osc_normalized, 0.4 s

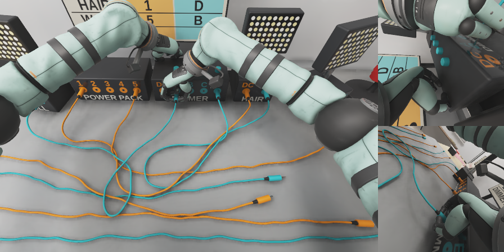R 617 36 835, 1 0 -100, 3 100 0, 0, tips 15 30 89, 16 48 91, 5 37 53. L 751 66 886, 56 14 -82, -25 97 -1, 8, tips 14 -24 90, 15 -54 92, 5 -36 62. Base. Head 0 34. Camera 243 0 1203, 61 0 -79, 0 -100 0

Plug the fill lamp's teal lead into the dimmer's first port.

[0.030, 0.003, 0.004, -0.001, 0.001, -0.006, 1.00, 0.000, 0.000, 0.000, 0.000, 0.000, 0.000, 0.000, 0.000, 0.000, 0.000, 0.000, 0.000, 0.000, 0.000, 0.000, 0.79, 0.000, 0.000, 0.000, 0.000, 0.000, 0.000, 0.000, 0.000, 0.000, 0.000, 0.000, 0.000, 0.000, 0.000]
